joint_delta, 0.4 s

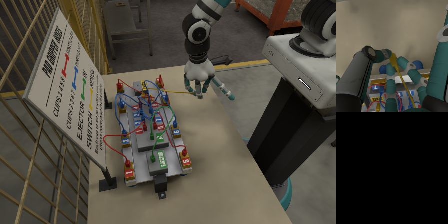R joints 3 23 124 1 43 -31, 437 -18 164, -19 2 -98, 88 45 -16, 17, tips 0 -15 147, 112 -37 130, 12 12 147, -12 13 148, -111 -36 131. Torso joints 806. Base. Camera 695 518 668, -16 -67 -73, -97 22 1

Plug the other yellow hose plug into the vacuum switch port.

R599424499594525213485t500500500i500500500m482498493r518498493l498499498 B500500500
